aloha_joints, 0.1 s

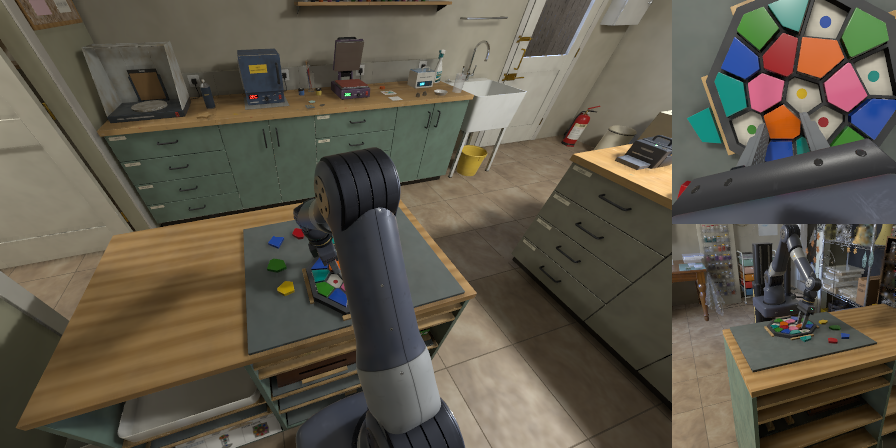R joints -5 43 85 -20 56 108, 529 -20 896, -1 -28 -96, -100 1 1, 46. Torso joints 499. Base. Camera 22 129 1532, 72 -22 -66, -29 -96 0
[-0.091, 0.751, 1.485, -0.347, 0.973, 1.881, 0.42, 0.499, 0.000, 0.000, 0.000]

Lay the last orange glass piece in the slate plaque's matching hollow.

[-0.093, 0.752, 1.485, -0.347, 0.973, 1.883, 0.56, 0.499, 0.000, 0.000, 0.000]
